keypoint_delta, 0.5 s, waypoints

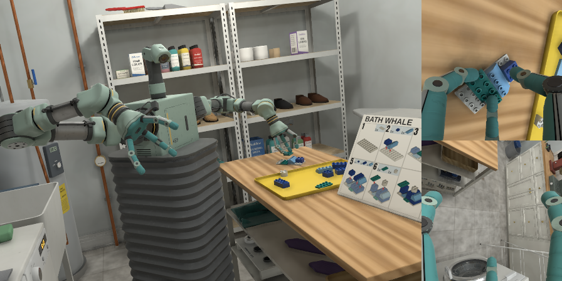R -156 195 964, 69 62 -37, -19 -34 -92, 142, tips 0 -82 147, 71 41 147, -71 41 147. L 332 440 1768, 37 89 -27, 74 -46 -49, 49, tips 0 37 147, 27 -14 147, -27 -14 147. Base. Camera 501, -3 19 98, 99 13 0

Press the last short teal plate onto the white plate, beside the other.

R500500500500500500500500500 L502501499486509507507495492t500500500i487502496m513502496 B500500500
